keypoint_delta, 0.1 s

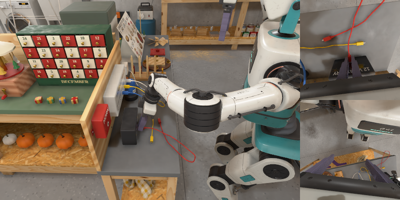R 334 327 903, 0 100 0, -40 0 -92, 128. L -58 655 630, -30 95 0, -1 0 -100, 12. Base. Camera 696, -1 62 78, 100 2 0

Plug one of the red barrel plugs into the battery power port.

R499500500500500500500501500 L495500499495498513494498489
